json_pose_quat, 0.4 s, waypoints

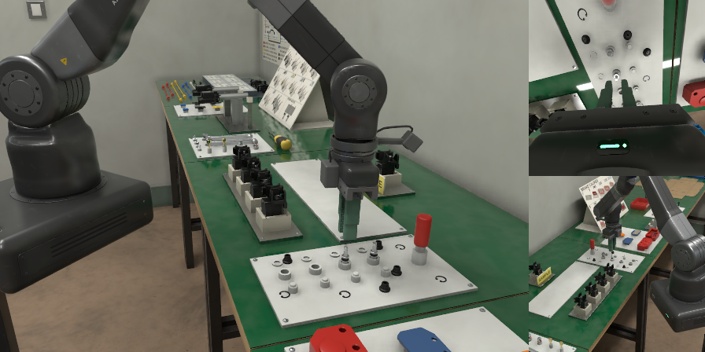R 222 -503 72, 0 0 -100, -78 -63 0, 16. Base. Camera -393 -738 406, 79 50 -35, 54 -84 0
{"arm": {"position": [0.222, -0.503, 0.072], "rotation": [0.001, -0.903, 0.429, 0.002], "gripper": 0.016}, "base": [0.000, 0.000, 0.000]}

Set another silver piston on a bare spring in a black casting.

{"arm": {"position": [0.223, -0.502, 0.041], "rotation": [0.000, -0.903, 0.429, 0.003]}}
